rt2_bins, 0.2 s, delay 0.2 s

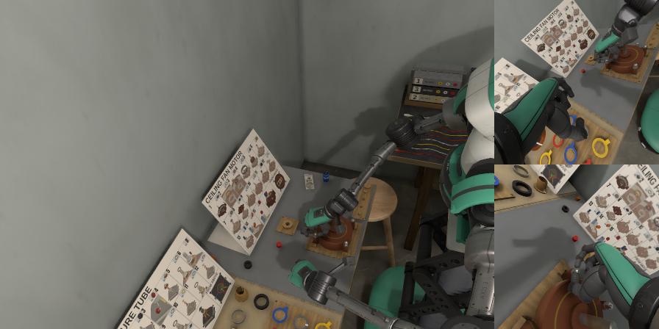R 463 70 59, -1 -1 -100, 97 24 -1, 4, tips 19 33 106, 22 60 107, 7 43 64, -9 41 56, -22 41 51. L 400 319 189, -11 -14 -98, -82 58 1, 31, tips 16 -15 107, 16 -78 108, 6 -44 75, -10 -40 66, -22 -39 59. Base. Camera 238 836 1235, 37 -62 -70, -91 -39 -13

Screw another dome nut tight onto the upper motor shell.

0 128 128 128 129 128 183 243 128 128 128 127 129 128 128 128 132 128 128 130 128 127 129 128 128 128 128 128 128 171 128 128 128 128 128 128 128 128 128 128 128 128 128 128 128 128 128 128
